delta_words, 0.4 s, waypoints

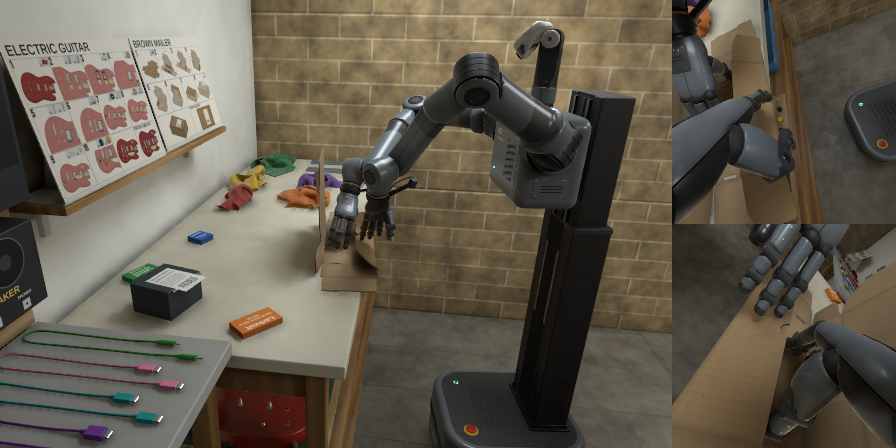R 39 608 1437, -14 99 1, -19 -1 -98, 96, tips 18 -9 122, 29 106 123, 6 108 125, -18 107 121. L 148 560 1283, 19 93 -33, 21 -36 -91, 72, tips 35 -60 102, 33 -143 96, 6 -154 100, -22 -144 98. Base. Camera 1465, 1 37 93, 100 -2 0

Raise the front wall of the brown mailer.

R right 2 down 14 tipaway 2 tipright 2t501501500i500503498m500501501r500500499 L left 3 down 8 near 3 tipnear 2 ccw 1 tipright 2 close 1t500500500i500500500m500499498r500501500 B500500500
